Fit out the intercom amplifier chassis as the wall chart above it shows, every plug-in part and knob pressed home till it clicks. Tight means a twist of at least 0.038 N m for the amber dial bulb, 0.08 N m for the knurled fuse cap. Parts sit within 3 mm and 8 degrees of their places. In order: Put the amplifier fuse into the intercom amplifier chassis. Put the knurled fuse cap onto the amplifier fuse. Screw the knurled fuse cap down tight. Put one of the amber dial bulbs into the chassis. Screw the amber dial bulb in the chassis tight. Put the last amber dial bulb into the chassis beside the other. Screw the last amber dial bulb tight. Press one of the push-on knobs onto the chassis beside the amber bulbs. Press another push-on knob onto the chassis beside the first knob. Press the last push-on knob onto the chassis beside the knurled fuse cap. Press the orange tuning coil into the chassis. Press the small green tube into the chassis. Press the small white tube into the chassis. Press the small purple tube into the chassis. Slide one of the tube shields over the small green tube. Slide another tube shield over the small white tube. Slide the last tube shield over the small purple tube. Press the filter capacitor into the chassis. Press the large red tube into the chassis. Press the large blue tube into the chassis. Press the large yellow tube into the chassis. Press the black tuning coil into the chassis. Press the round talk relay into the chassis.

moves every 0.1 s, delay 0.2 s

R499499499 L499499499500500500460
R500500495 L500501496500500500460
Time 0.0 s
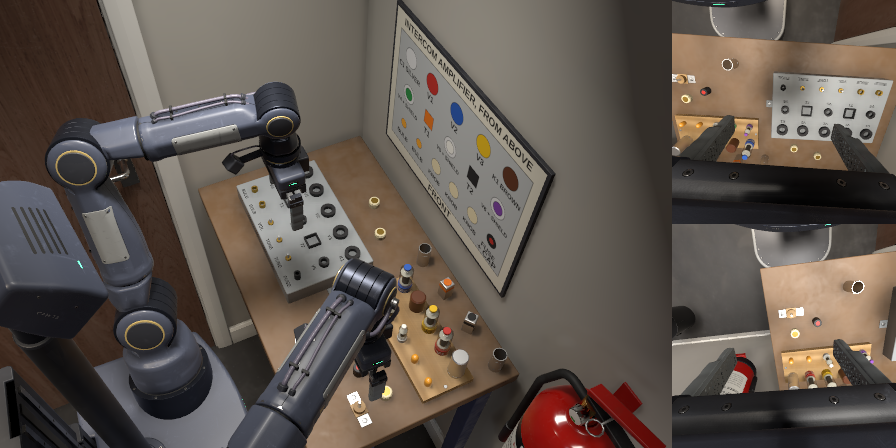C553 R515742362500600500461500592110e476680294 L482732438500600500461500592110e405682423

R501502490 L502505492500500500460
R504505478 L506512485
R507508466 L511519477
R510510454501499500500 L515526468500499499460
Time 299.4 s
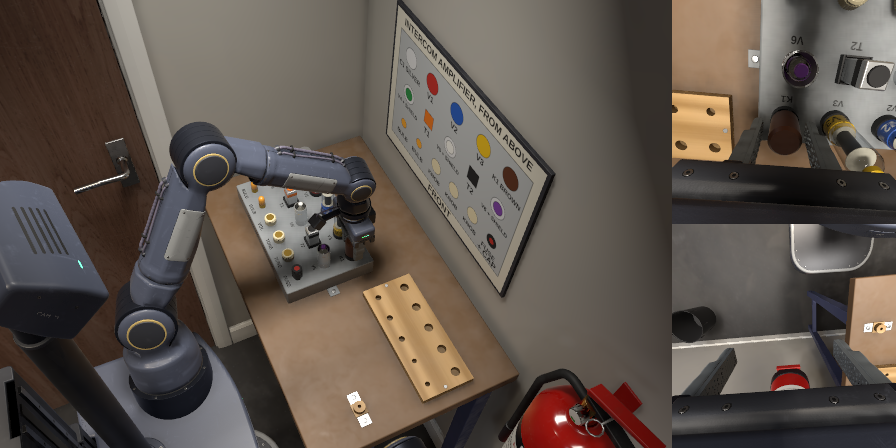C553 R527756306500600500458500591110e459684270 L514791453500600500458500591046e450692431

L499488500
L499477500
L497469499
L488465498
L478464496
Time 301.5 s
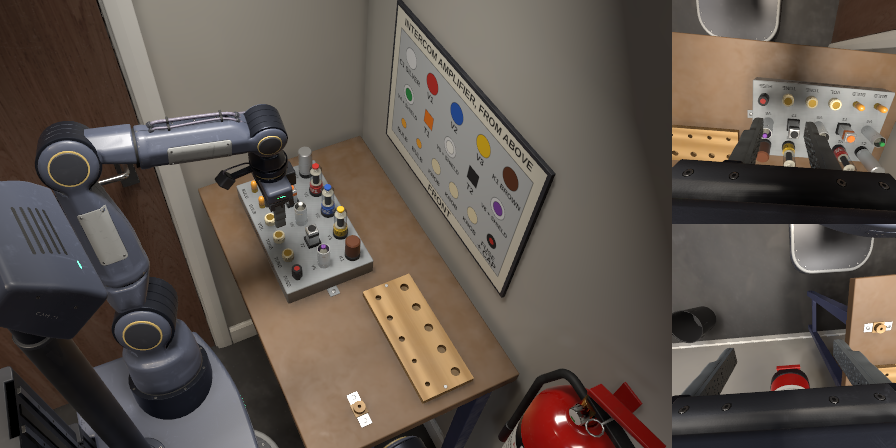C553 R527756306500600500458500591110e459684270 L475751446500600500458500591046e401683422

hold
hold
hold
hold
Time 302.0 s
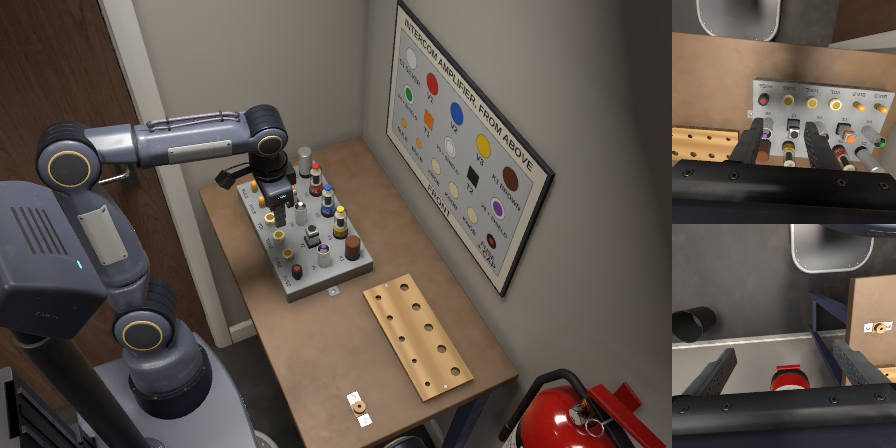C553 R527756306500600500458500591110e459684270 L475751446500600500458500591046e401683422

done
